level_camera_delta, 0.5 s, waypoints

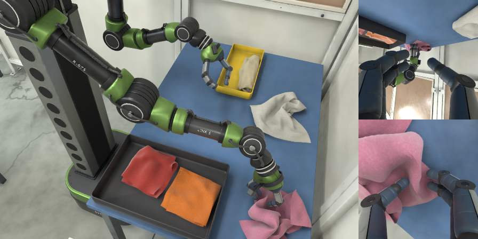R 271 866 414, 8 99 -8, -68 11 72, 29, tips 0 -24 145, 12 22 147, -12 22 146. L 151 719 807, 24 57 -78, 96 0 30, 30, tips 0 24 146, 12 -23 146, -12 -23 147. Base. Camera 892, 0 75 66, 100 0 0

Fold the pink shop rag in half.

R499503497501502501484t500508500i500491500m500491500 L500500500500500500501t500500500i500500500m500500500 B500500500
